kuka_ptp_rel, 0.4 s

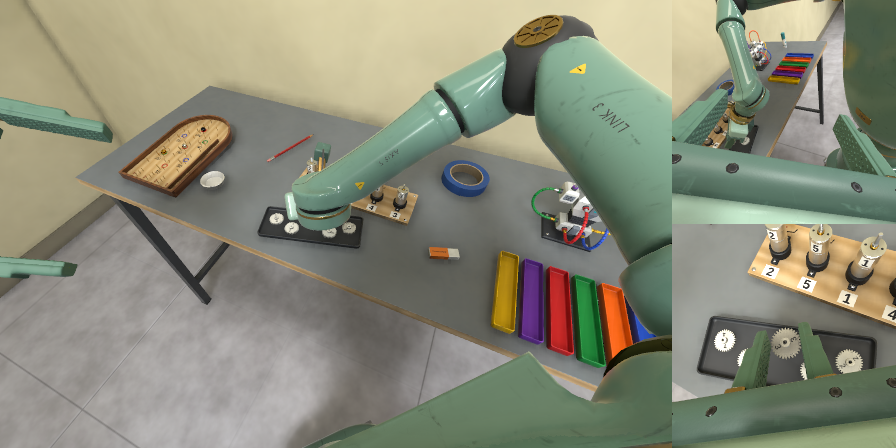R joints 104 24 -126 108 -164 81 93, 551 -137 68, 64 -12 -75, -17 -98 1, 30. L joints 59 49 -31 114 -74 91 -99, 382 116 352, -27 -91 -31, -83 38 -41, 110. Torso joints 317. Camera 145 -27 526, 58 -23 -78, -36 -93 0

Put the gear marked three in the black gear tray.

R: PTP_REL {A1 -0.52, A2 -0.78, A3 -0.27, A4 -0.64, A5 -0.21, A6 0.08, A7 0.75}
R: GRIP(20.7)
L: PTP_REL {A1 -0.15, A2 0.06, A3 -0.01, A4 -0.03, A5 0.02, A6 0.01, A7 -0.17}
